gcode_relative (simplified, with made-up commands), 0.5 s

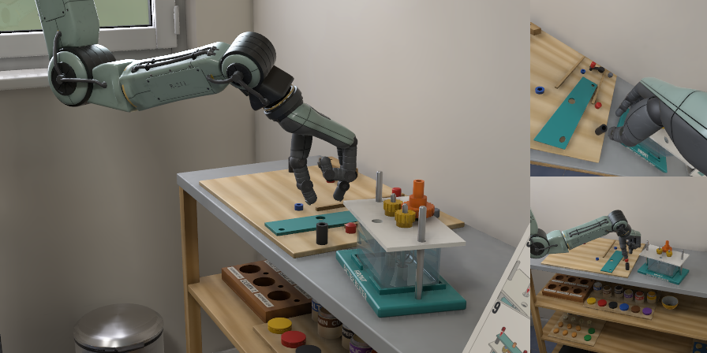R 486 -317 102, 3 0 -100, 99 -12 3, 15, tips 19 33 149, 20 80 150, 8 53 90, -14 49 79. Camera 3 -1412 477, 31 91 -28, 94 -33 -1

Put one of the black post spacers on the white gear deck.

G91 G1 X-1.4 Y2.7 Z-23.6 A0.0 B0.0 C0.0 S14.6
